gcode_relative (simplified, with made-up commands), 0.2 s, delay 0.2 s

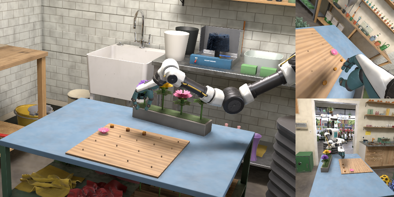R 639 -443 1033, 4 -2 -100, 86 -51 4, 25, tips 15 28 124, 24 68 125, 6 68 125, -10 40 65, -21 39 58. Base. Camera 1245 1324 1702, -32 -89 -32, -95 32 6

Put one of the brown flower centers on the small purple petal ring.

G91 G1 X-1.0 Y2.6 Z-21.3 A0.0 B-0.5 C-0.4 S28.5
